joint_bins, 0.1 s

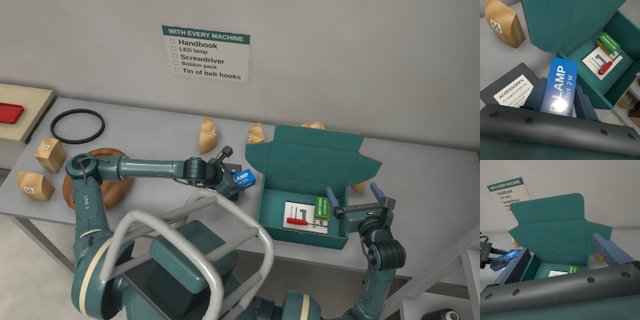R joints 26 31 24 137 -118 90 1, 445 -279 1144, 87 41 -27, 43 -90 1, 110. L joints 85 43 -87 118 -119 56 39, 487 45 969, 48 -46 -74, -69 -72 0, 45. Torso joints 367. Base. Camera -124 -139 1964, 56 17 -81, 30 -95 2

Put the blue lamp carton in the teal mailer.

129 128 128 128 128 128 128 255 129 115 129 117 138 125 113 101 128 128 128 128
